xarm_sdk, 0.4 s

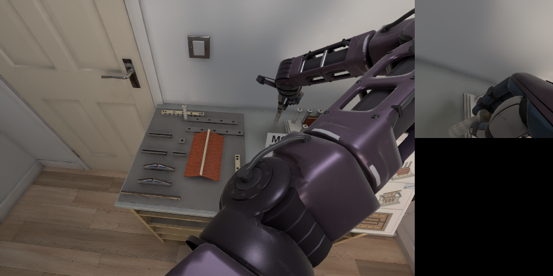R 148 -630 183, -3 2 -100, -10 -99 -2, 8, tips 13 29 105, 20 49 105, 5 50 105, -8 34 53, -18 33 48. Base. Head -56 50. Camera 92 -68 615, 36 -53 -77, -83 -56 0
arm.set_servo_cartesian([148.3, -630.4, 182.9, -178.8, 1.8, -5.9])
arm.set_gripper_position(87)
arm.move_thumb(12.8, 28.5, 104.8)
arm.move_index(20.5, 48.9, 105.5)
arm.move_middle(5.1, 50.0, 105.4)
arm.move_ring(-8.4, 34.3, 52.5)
arm.move_little(-17.7, 33.0, 47.8)
base.move(0.0, 0.0, 0.0)
head.move(-56.2, 50.2)

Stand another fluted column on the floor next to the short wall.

arm.set_servo_cartesian([48.4, -655.1, 202.6, -179.3, 2.1, -16.9])
arm.set_gripper_position(0)
arm.move_thumb(12.5, 33.1, 103.6)
arm.move_index(19.4, 46.4, 104.4)
arm.move_middle(5.1, 47.9, 104.3)
arm.move_ring(-8.6, 33.6, 53.2)
arm.move_little(-17.4, 32.9, 47.8)
head.move(-56.0, 50.2)
